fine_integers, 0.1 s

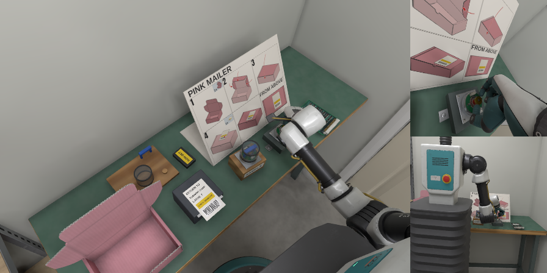R 453 -372 887, -1 0 -100, 76 -65 0, 11, tips 18 28 107, 18 66 107, 7 43 70, -10 40 61, -22 40 55. Base. Camera 148 206 1738, 44 -32 -84, -57 -82 1
45317,-37227,88707,-28566,-13048,82,1148,1810,2783,10655,1760,6553,10730,659,4309,7004,-966,3997,6131,-2195,3966,5508,0,0,0

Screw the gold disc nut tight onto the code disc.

45447,-37257,88659,-24510,-19532,-12,1212,1789,2711,10731,1735,6575,10731,660,4371,7368,-966,3996,6331,-2095,3866,5808,-1,6,0
